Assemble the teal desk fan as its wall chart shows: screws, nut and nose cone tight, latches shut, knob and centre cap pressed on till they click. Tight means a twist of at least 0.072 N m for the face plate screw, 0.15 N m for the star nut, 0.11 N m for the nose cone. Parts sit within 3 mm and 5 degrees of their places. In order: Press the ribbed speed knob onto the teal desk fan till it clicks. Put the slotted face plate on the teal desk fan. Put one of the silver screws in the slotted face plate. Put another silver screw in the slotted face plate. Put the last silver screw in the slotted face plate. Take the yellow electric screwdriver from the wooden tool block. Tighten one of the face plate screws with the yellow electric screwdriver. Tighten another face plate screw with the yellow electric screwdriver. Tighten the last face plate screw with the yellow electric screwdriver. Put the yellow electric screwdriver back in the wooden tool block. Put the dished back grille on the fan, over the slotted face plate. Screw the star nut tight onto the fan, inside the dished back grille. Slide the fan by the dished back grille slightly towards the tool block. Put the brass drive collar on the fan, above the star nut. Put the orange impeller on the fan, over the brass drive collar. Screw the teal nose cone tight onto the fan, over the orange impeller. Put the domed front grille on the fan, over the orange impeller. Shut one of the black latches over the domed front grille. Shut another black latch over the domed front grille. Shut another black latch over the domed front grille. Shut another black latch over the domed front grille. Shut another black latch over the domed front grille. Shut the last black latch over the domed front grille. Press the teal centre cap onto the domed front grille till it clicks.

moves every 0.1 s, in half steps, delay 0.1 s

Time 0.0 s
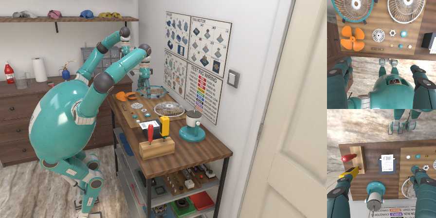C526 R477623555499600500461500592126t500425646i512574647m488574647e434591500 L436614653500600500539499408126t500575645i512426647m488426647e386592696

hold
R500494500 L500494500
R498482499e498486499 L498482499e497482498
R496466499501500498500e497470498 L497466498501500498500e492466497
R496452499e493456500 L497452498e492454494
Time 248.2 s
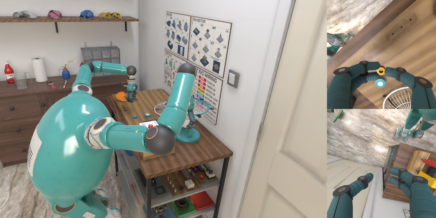C526 R525622458500600500435500576036t500473645i512526647m488526646e500598396 L448675635500600500532500595009t500515629i512489631m488489631e374611628

B499499469
B498498454
B498498442
B497497434
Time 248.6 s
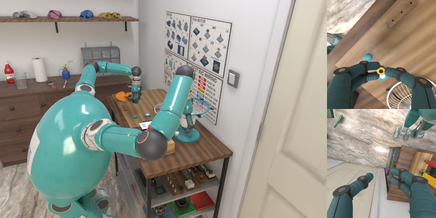C526 R520622444500600500444500583036t500473645i512526647m488526646e487598383 L463675629500600500542500591009t500515629i512489631m488489631e392611629

B497497430
B497497431
B497498437
B498498445
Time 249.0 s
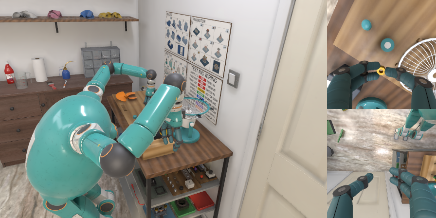C526 R508622419500600500462500592036t500473645i512526647m488526646e463598366 L489675612500600500559500580009t500515629i512489631m488489631e419611627

L499500502 B499498458
B499499474
B499500490
hold
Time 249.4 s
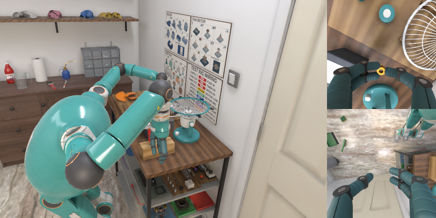C526 R500622407500600500472500596036t500473645i512526647m488526646e452598361 L502675600500600500568500573009t500515629i512489631m488489631e431611624

hold
hold
hold
hold
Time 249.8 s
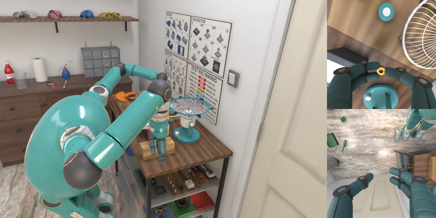C526 R500622407500600500472500596036t500473645i512526647m488526646e452598361 L501675601500600500568500574009t500515629i512489631m488489631e431611624

hold
L500472500500502500500
L500442500500506500500
L503418497497516501500
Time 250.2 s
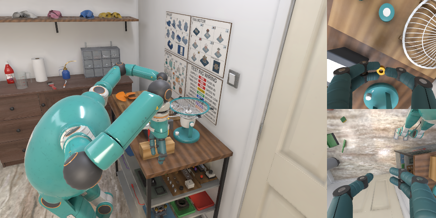C526 R500622407500600500472500596036t500473645i512526647m488526646e452598361 L501671601500600500569500573009t500515629i512489631m488489631e430610624

L507408494497528503500
L519406484498534506500
L534412472498534506500
L550424459499536504500t500497499i500503499
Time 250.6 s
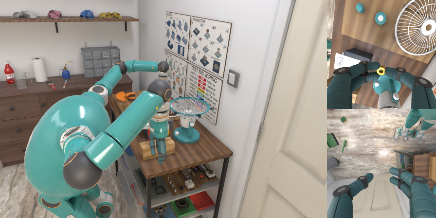C526 R499621407500600500472500596036t500473645i512526647m488526646e452598361 L504651599498600498582503557009t500515629i512489631m488489631e438608621

L562436451499536504500m500504498
L569450443499536504500e591480447
L573462438499536504500e582464437
L576476435499536504500i500503498e577454427
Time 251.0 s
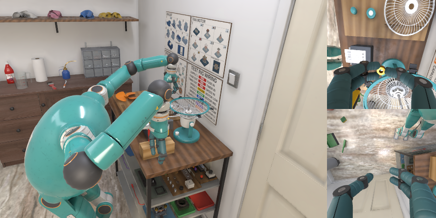C526 R499621407500600500472500596036t500473645i512526647m488526646e452597361 L517638588494600498594506533009t500515629i512490631m488489630e456603610

L576488435499534504500e575464422
L574500436501534503500e569474419
L570510441501532503500e565490420
L562516451501528503500e558504426
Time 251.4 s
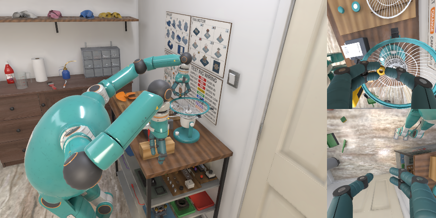C526 R499621407500600500472500596036t500473645i512526647m488526646e452598361 L533637574490600500599510508008t500515629i512490631m488489630e471598593

L551518457499524502500e548512437
L537520469500516500500t500498499i500502499m500503498e532512455
L525522480500510500500e520512471
L512514492
